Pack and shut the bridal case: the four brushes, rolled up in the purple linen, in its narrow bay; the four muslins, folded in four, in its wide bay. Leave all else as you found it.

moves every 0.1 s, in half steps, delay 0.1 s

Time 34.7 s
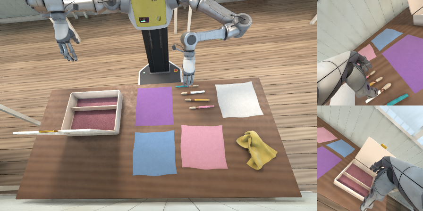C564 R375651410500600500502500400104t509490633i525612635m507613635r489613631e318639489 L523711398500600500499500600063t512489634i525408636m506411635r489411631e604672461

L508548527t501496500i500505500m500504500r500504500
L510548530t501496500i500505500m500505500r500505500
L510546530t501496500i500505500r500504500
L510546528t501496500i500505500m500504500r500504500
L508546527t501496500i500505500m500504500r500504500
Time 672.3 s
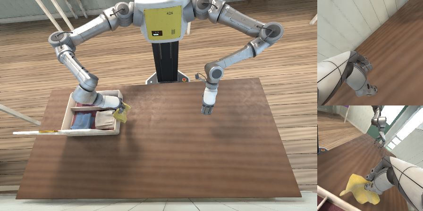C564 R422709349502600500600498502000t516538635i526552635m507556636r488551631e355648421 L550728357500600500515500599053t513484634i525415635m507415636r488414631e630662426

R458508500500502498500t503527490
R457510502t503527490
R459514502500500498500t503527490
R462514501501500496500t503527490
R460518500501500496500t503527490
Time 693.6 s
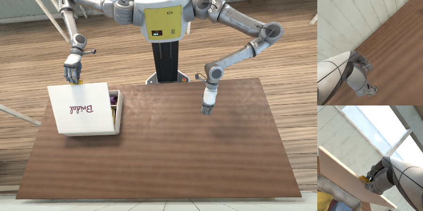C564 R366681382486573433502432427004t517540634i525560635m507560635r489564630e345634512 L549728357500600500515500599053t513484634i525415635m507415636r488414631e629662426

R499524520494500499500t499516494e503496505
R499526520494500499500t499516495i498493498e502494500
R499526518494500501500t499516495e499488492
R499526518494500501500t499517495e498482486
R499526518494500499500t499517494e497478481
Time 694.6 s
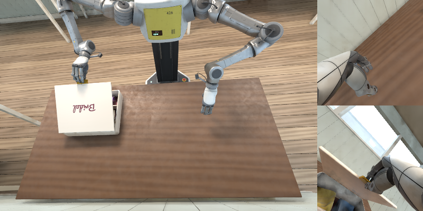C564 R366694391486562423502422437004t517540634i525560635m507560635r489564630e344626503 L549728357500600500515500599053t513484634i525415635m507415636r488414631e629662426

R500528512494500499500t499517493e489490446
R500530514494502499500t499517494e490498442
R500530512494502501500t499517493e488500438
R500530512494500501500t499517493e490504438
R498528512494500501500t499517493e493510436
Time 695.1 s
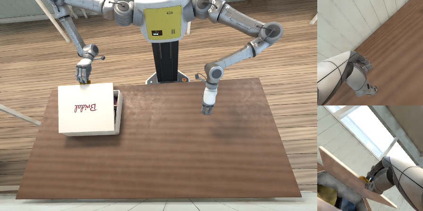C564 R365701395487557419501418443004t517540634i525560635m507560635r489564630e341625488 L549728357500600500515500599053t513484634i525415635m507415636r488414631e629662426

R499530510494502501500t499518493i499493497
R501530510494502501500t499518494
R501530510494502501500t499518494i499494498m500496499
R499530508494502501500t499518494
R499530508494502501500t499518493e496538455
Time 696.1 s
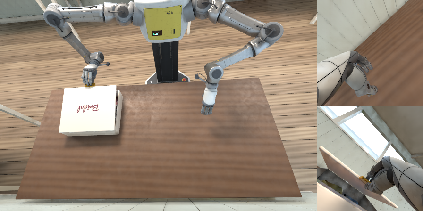C564 R365717400487545412501411454004t517539635i525559635m507559635r489564630e338642465 L549728357500600500515500599053t513484634i525415635m507415636r488414631e629662426

R500530502494502501500t499518493e499544480 Le502500500
R500528502494502501500t499518493e500540486
R500524502496502501500t499518493e499534490 Le500502500
R500518500498502502500t499518493e499526496 Le500502500
R500512498498502500500t499518493e500520502
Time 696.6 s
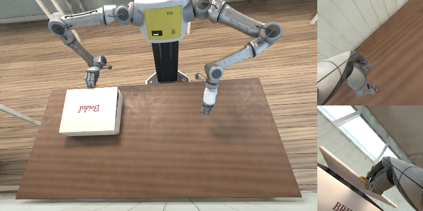C564 R365723401487540409501409460004t517539634i525559635m507559635r489564630e338650462 L549728357500600500515500599053t513484634i525415635m507415636r488414631e630662426

R500508498t499518493
Rt499518493
Rt499518493
Rt499519493
Rt499519494m500497499
R500502498t499519494
R500506498t499519493
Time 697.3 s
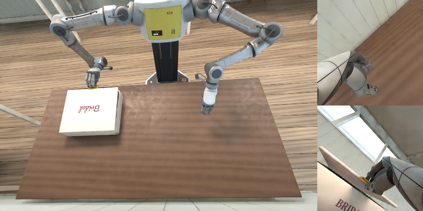C564 R365724401487539409500408461004t517539634i525559635m507559635r489564630e337652462 L549728357500600500515500599053t513484634i525415635m507415636r488414631e630662426

R500510498500500502500t499519493
R500512498t499519493e497514504
R500512498500502502500t499519493e499518508 Le500498500
R498512498t499519493e499516506 Le500498500
R498512498500500500500t499519493e500516502 Le500498500
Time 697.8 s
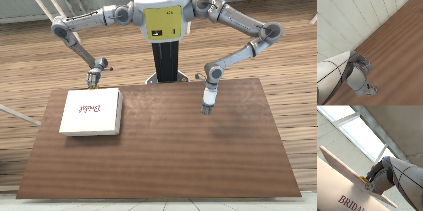C564 R365727401487538408501408462004t517539635i525559635m507559635r489564630e337655463 L549728357500600500515500599053t513484634i525415635m507415636r488414631e630662426

R499512496498500500500t499519493e499514504
R499512496t499519493
R501512496t499519493
R499510496t499519493i499495498
R499508496500502502500t500519493
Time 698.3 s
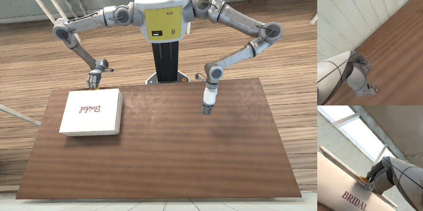C564 R365730401487537408501407463005t517539635i525559635m507559635r489564630e337659463 L549728357500600500515500599053t513484634i525415635m507415636r488414631e630662426

R499508496t500519493
R499508496t500519493
R499508496t500519493e501510508
R499506496t500519493e500508514
R499506496t500519493
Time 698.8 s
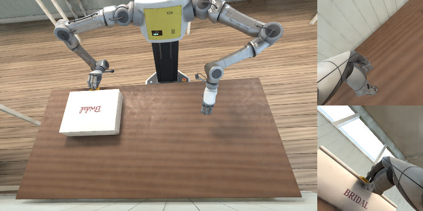C564 R365731401487536408501407464005t517539635i525559634m507559635r489564630e337661465 L549728357500600500516500599053t513484634i525415635m507415636r488414631e629662426

R499508496t500519493
R499506496500502500500t500519493
R499508496t500519493
Rt500519493m499495498
R500498502500500500500t499518493i499493498
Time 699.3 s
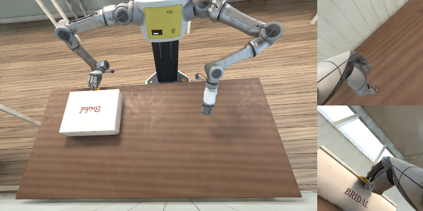C564 R365732401487535407501406465005t517540634i525561635m507561636r489564630e337662465 L549728357500600500515500599053t513484634i525415635m507415636r488414631e629662426

Rt499518493
R500500500t499518493
Rt500519493
Rt500519493
Rt500519493
R502498502500500500500t500519493
Rt500519493
Rt499519493
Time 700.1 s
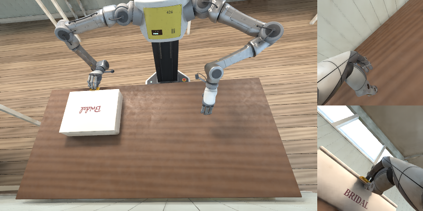C564 R365731401487534407500406465005t517539634i525560635m506560635r489564630e337662465 L549728357500600500515500599053t513484634i525415635m507415636r488414631e629662426

Rt499519493
R500504502t499516494i499495498m500496498
Rt500507498i500498499m500498499
Rt500499500i500501500m500501500
Rr500501500
Ri500501500m500501500r500502500
Rt500500499i500501500m500501500
Rt500498500i500502500m500503500r500503500
Rt499495500i500507500m500507500r500506500
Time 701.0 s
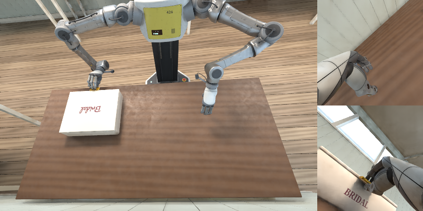C564 R365732401487535407500406465009t516537634i525562635m507562636r489566630e337662465 L549728357500600500515500599053t513484634i525415635m507415636r488414631e629662426

Rt499493500i500509500m500508500r500508501
Rt499495500i500506501
Rm500503500r500503501
Rr500499500
hold
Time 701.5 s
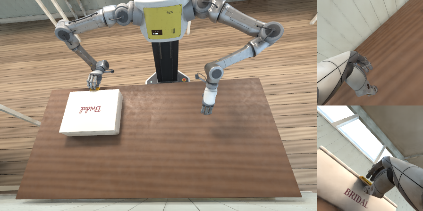C564 R365732401487535407500406465024t515530634i525570636m507570635r489572631e337662465 L549728357500600500515500599053t513484634i525415635m507415636r488414631e629662426

Rr500497500
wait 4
R502502500
hold
hold
hold
R499502504i500501500r500501500
R499502506m500501500
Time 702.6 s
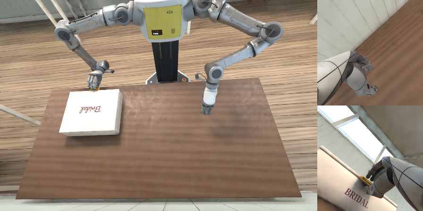C564 R365732401487535407500406465024t515530634i525570636m507570635r489571631e337662465 L549728357500600500515500599053t513484634i525415635m507415636r488414631e629662426

R500502512t500499500i500502500m500502500r500502500
R501500518m500501500r500501500
R501500522t499496500i500504500m500504500r500504500e498500516
R500500526t500499500i500501500m500501500r500501500e497500524
R500500530t499497500i500503500m500504500r500503500e497500524
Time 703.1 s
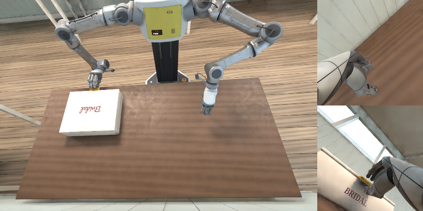C564 R365732405487535407500406465030t515528634i525573636m507573635r489574631e337662468 L549728357500600500515500599053t513484634i525415635m507415636r488414631e629662426

R500498530502500500500t500500499i500500499m500500499r499500500e497494524
R502494529t499496500i500504500m500504500r500504500
R502488529502500500500t500499500i500501500m499500500r500501500
R504484529504500501500t499496500i500504500m500504500r500504500
R508478529506500501500t500499500i500501500m500501500r500501500
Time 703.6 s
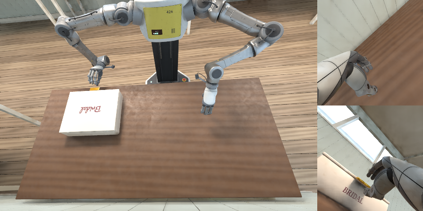C564 R365730413487537408501407463035t514525634i525576636m506576635r489577631e336659473 L549728357500600500515500599053t513484634i525415635m507415636r488414631e629662426

R510472530508500501500t499496500i500504500m500505500r500504500
R512468530510500499500t500499500i500501500m500501500r500501500
R512464530510500499500t499496500i499504500m500504500r500504500
R512464528510498499500t500499500i499501500m500501500r500501500
R510464528510498501500t499496500i500504500m500504500r500504500
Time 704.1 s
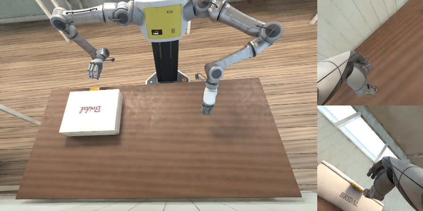C564 R368721421486545412500411454043t514521634i525580636m506581635r489581631e336646477 L549728357500600500515500599053t513484634i525415635m507415636r488414631e629662426

R510466528510500501500t500499500i500501500m500501500r500501500
R509472523508500499500t499496500i500504500m500504500r500504500
R508478517506498499500t500499500i500501500m500501500r500501500
R504484513504498501500t499496500i500504500m500504500r500504500
R503492508502500500500t499494500i500506500m500506500r500506500
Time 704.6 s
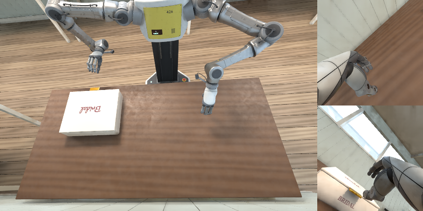C564 R371714427487553416501415447050t513518634i525584636m506584635r488585631e337634479 L549728357500600500515500599053t513484634i525415635m507415636r488414631e629662426

R501498506t499492500i500508500m500508500r500508500
R501500504
hold
hold
hold
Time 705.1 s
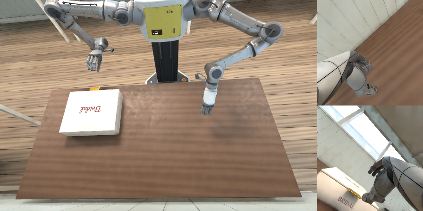C564 R371713427487553416501416446066t512510634i525592636m506592635r488593631e338634480 L549728357500600500515500599053t513484634i525415635m507415636r488414631e629662426

hold
hold
hold
hold
hold
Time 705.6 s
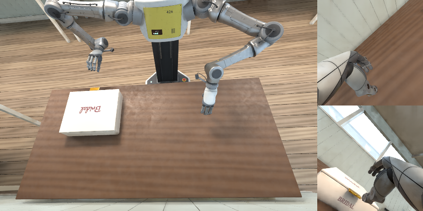C564 R371713427487553416501416446066t512510634i525592636m506592635r488593631e338634480 L549728357500600500515500599053t513484634i525415635m507415636r488414631e629662426

hold
hold
hold
hold
hold
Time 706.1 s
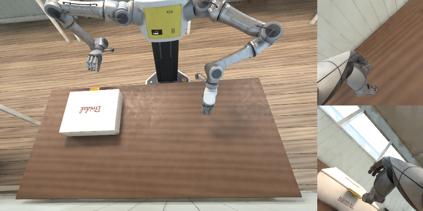C564 R371713427487553416501416446066t512510634i525592636m506592635r488593631e338634480 L549728357500600500515500599053t513484634i525415635m507415636r488414631e629662426

done
